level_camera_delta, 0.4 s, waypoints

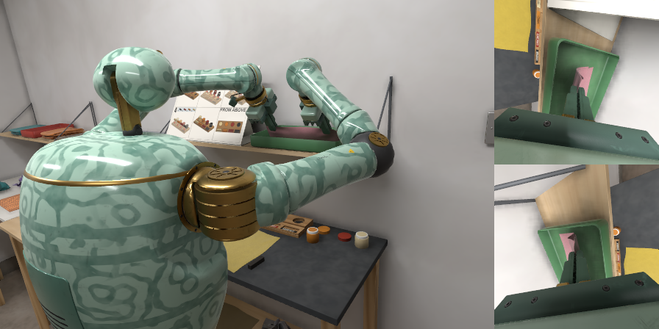R 220 195 960, 37 79 48, -50 61 -62, 2. L 69 194 1073, 36 79 49, 49 -61 62, 2. Base. Camera 613, -2 28 96, 100 9 0

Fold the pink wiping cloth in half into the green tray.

R490465490513500490498 L490465490513500490499 B500500500
